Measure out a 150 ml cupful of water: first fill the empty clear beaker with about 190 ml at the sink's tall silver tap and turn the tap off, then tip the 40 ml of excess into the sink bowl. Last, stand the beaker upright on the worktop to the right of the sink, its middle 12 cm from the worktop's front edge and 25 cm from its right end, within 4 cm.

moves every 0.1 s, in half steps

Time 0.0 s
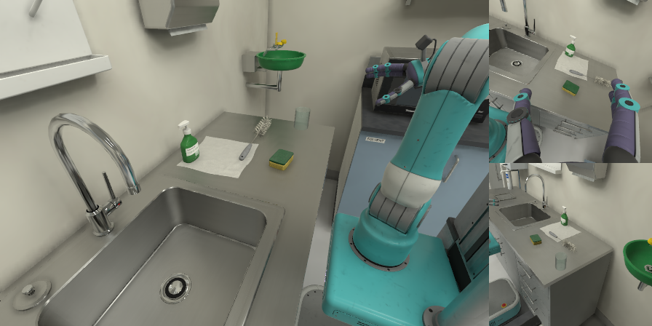C534 R587544403412539525512466593106t500437622i510562623m490562623e587521345

hold
R499504509498502501500
R496512521496508500500
R494524542493516499500
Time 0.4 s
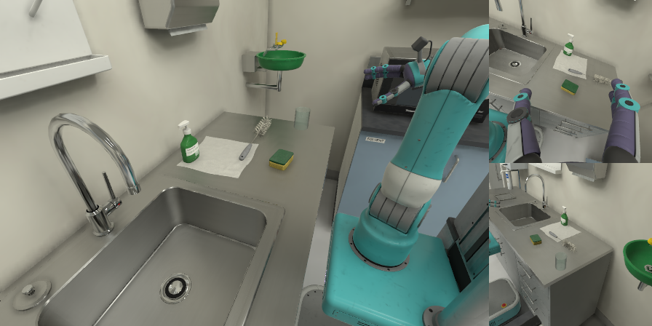C534 R586546406413540528515468594106t500437622i510562623m490562623e588521345

R491536560491524499500
R489544576489530500500
R489550587489534500500
R488552592487536499500
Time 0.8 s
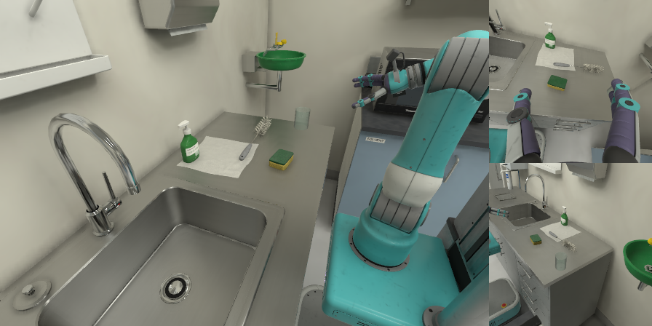C534 R584556423420543542535476591106t500437622i510562623m490562623e589521347

R487552592487536499500
R487552592487536499500
R487554592487536499500
R487554592487536499500
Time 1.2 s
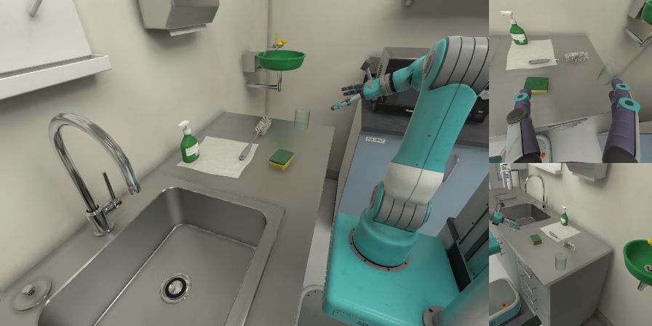C534 R581566441431548554554484583106t500437622i510562623m490562623e592522353

R487552592487536499500
R484552591487536499500
R484554591487536499500
R485552593488536498500
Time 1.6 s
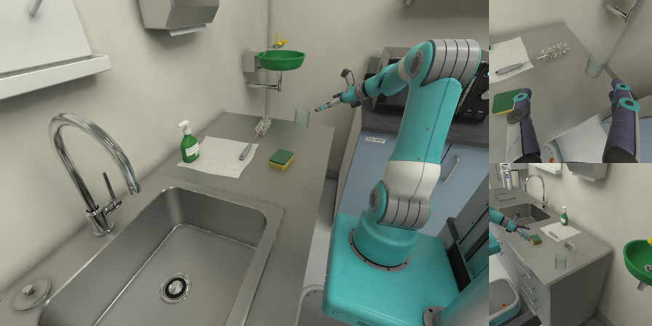C534 R578579463448555566576493565106t500437622i510562623m490562623e593524364

R485552595488536498500
R485554593487536499500
R485554593487536499500
R485550589488534498500
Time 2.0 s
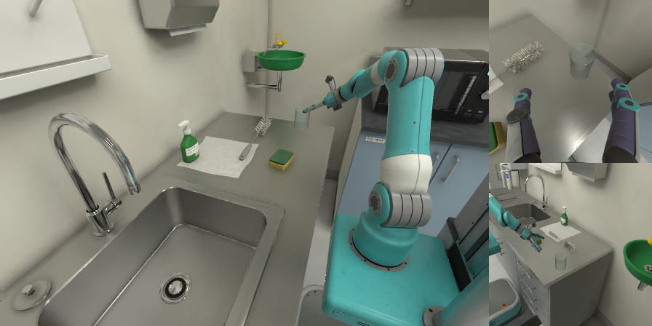C534 R575590483466562570590498544106t500437622i510562623m490562623e591530380

R486544582490530498500
R490534565493524499500
R492524544496516500500
R496514526497510499500
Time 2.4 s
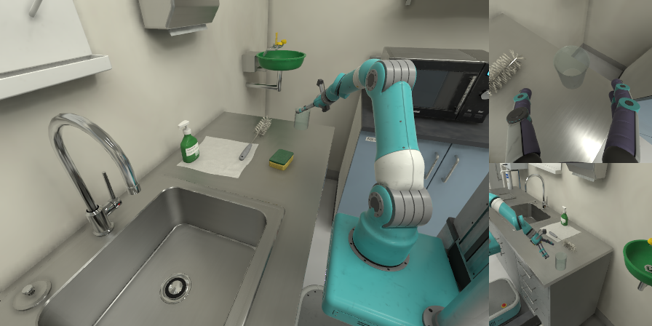C534 R573597495477567571595500530106t500437622i510562623m490562623e588537392

hold
hold
hold
R496510512t500505500i500495500m500495500
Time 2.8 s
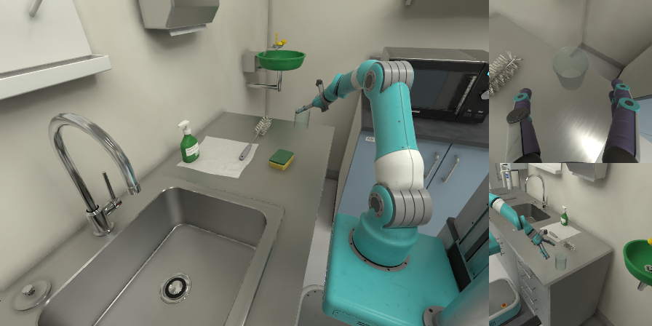C534 R573597496479567572596500529106t500437622i510562623m490562623e587538393

R494524526
R491534541i500496500m500496500
R487540547t500504500i500496500m500496500
R486542549t500503501i500498501m500498501
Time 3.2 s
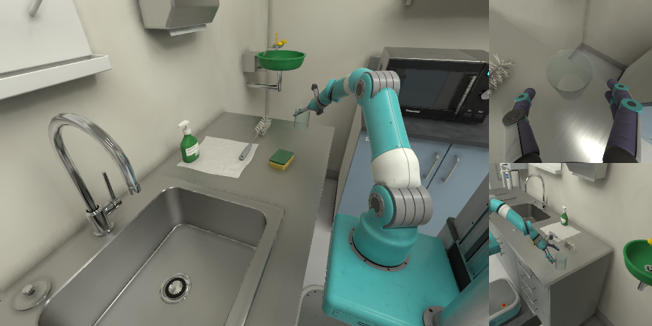C534 R571605505479567571596500529098t500443623i510556624m490556624e586545401

R486542549t500515503i500489502m500489502
R489534541t500502500i500498500m500498500
R491526530t500513502i500489502m500489502
R496512517t500494498i500504498m500504498
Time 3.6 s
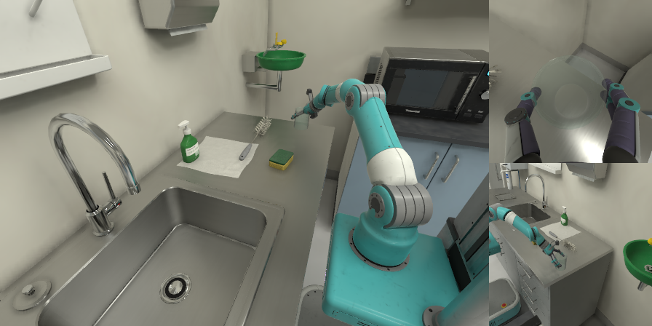C534 R569611512479567571596500529085t500450624i510550625m490550625e585556409

Rt500504500i500496500m500496500
Rt500492498i500506498m500506498
Rt500495498
R500500500t500501499i500499499m500500499
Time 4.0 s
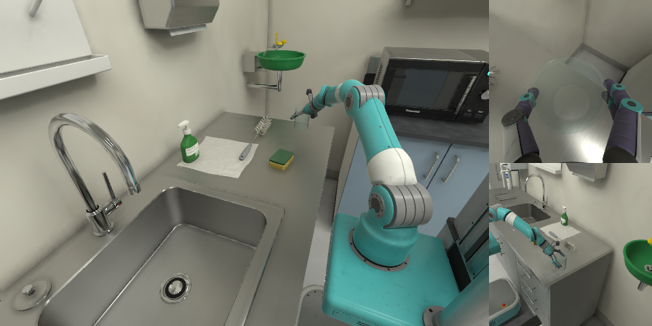C534 R569612513479567571596500529090t500447623i510552624m490552624e585557409

Rt500506499m500497499
Rm500496500
Rt500504500i500496500m500496500
Rt500501500i500496500m500495500
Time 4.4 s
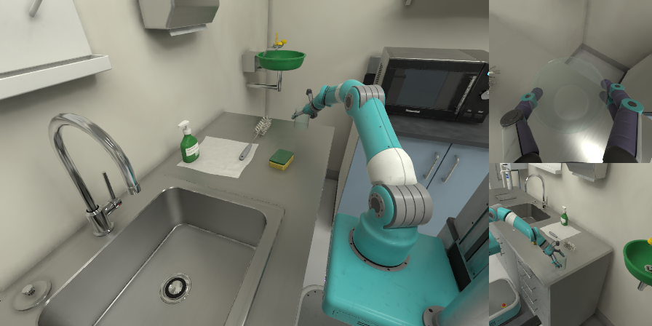C534 R569612513479567571596500529080t500453622i510547623m490548623e585557409

Ri500496500
Rt500502500i500496500m500495500
Ri500495500m500495500
Rt500503500m500495500
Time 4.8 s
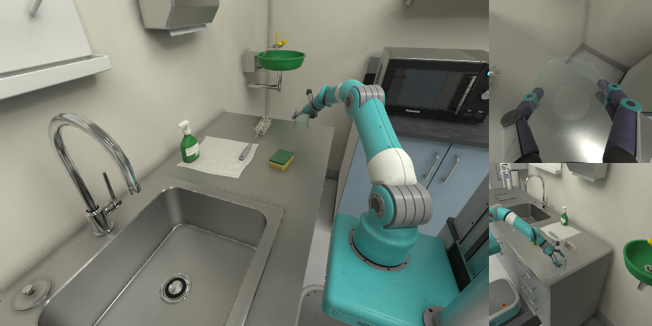C534 R569612513479567571596500529073t500455622i510542623m490542623e585557409

Rt500503500i500495500m500495500
Rt500503500i500495500m500495500
Rt500503500i500495500m500495500
Rt500501500i500495500m500499500
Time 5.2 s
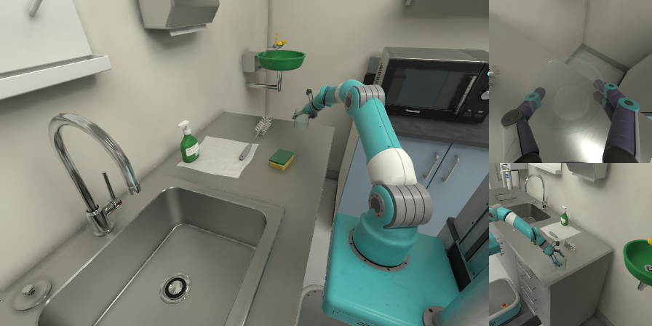C534 R569612513479567571596500529067t500457622i510538623m490538623e585557409

Rt500500499i500499500
Rt500509500i500494500m500493500
Rt500519499i500488499m500487499
Rt500525497i500482498m500482498
hold
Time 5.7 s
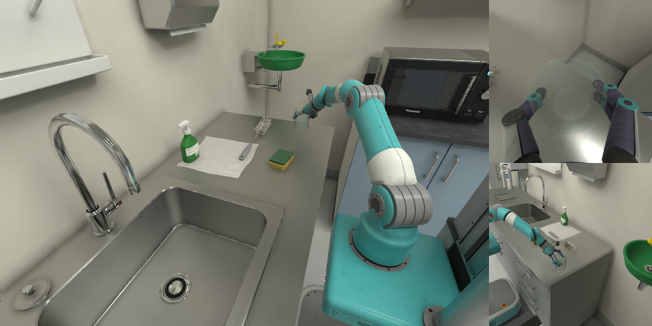C534 R569612513479567571596500529063t500459622i510537623m490537623e585557409

Rt500524496i500480497m500480497
hold
hold
R497486493
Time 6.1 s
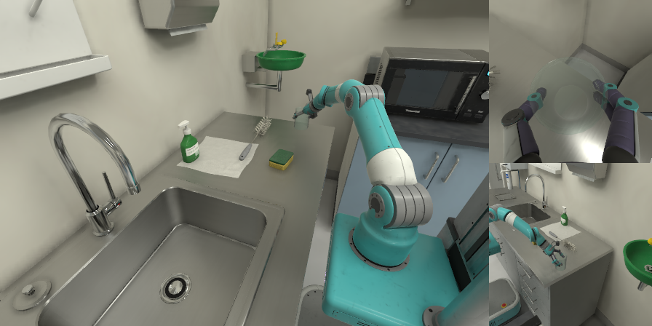C534 R569612513479567571596500529063t500460622i510537623m490537623e585557409

R494468481501496502500
R488448466501492502500
R482438451500490500500
R468444433497486499500
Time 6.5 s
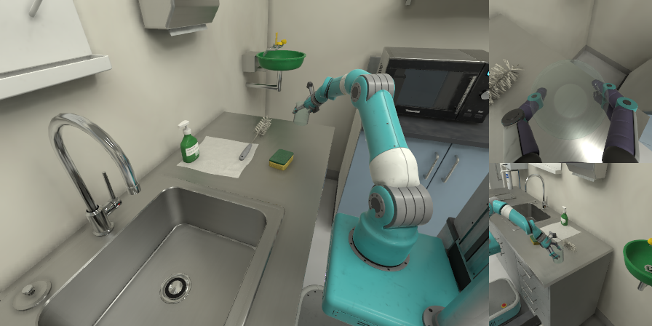C534 R565601505474566570594500534062t500460622i510535623m490537623e585548403

R453458420498482501500
R445476410500478500500
R442490407500476500500
R440496408498476501500
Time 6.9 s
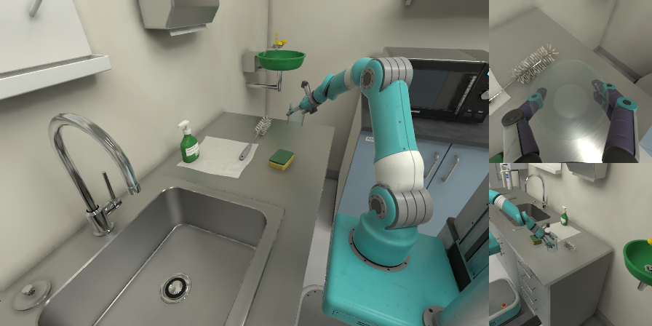C534 R554596485464566566587500549062t500460622i510535623m490537623e583535389

R438498409498476501500
R438498409500476500500
R438498409500476500500
R439498406497476499500
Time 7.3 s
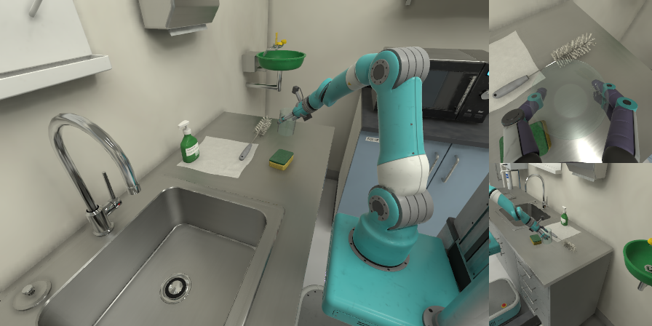C534 R542595468454566560579500561062t500460622i510535623m490537623e581528377

R439498406497476499500
R438500409498476501500
R438500409498474501500
R438502409498474501500
